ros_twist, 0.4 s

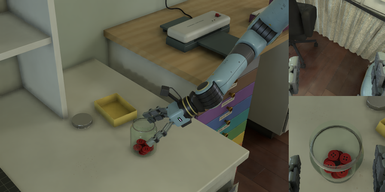R 347 -532 77, 60 -53 -60, -66 -75 0, 104. L 459 337 111, 34 -79 -52, -88 -47 13, 104. Camera 1008 151 862, -57 -60 -56, -73 68 1

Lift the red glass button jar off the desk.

right_twist: {linear: {x: 0.029, y: -0.023, z: -0.088}, angular: {x: 0.00, y: 0.00, z: 0.00}}
right_gripper: {position: 0.104}
left_twist: {linear: {x: 0.000, y: 0.000, z: 0.000}, angular: {x: 0.00, y: 0.00, z: 0.00}}
left_gripper: {position: 0.104}
